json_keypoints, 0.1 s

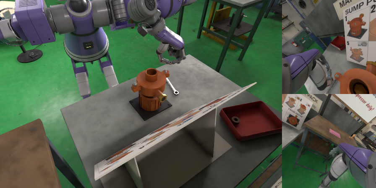R 420 -434 216, 0 0 -100, 100 0 0, 96, tips 15 -12 123, 21 106 124, 4 106 125, -13 107 122. L 502 255 169, 0 0 -100, -39 -92 0, 2, tips 18 -34 106, 19 -58 108, 7 -45 63, -10 -43 55. Base. Camera 959 -34 550, -66 24 -71, 36 93 -2
{"right": {"points": [420.1, -433.5, 336.4, 361.9, -433.6, 216.5, 477.9, -433.7, 216.3], "thumb": [14.9, -12.0, 123.1], "index": [21.1, 105.6, 124.2], "middle": [3.9, 106.3, 125.3], "ring": [-12.6, 106.7, 121.6]}, "left": {"points": [501.9, 255.7, 289.5, 497.5, 245.0, 169.5, 506.3, 265.5, 169.4], "thumb": [18.1, -33.8, 106.1], "index": [18.7, -57.5, 107.9], "middle": [6.6, -44.6, 62.6], "ring": [-10.0, -43.0, 55.3]}, "base": [0.0, 0.0, 0.000]}

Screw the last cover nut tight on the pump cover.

{"right": {"points": [419.6, -433.7, 336.9, 361.5, -433.8, 216.9, 477.5, -433.8, 216.9]}, "left": {"points": [504.9, 240.8, 286.4, 502.8, 230.6, 166.5, 507.2, 250.1, 166.4], "thumb": [18.6, -38.4, 103.5], "index": [19.6, -51.8, 105.1], "middle": [6.7, -44.7, 62.6], "ring": [-9.9, -42.2, 55.8]}, "base": [-0.1, 0.0, 0.000]}
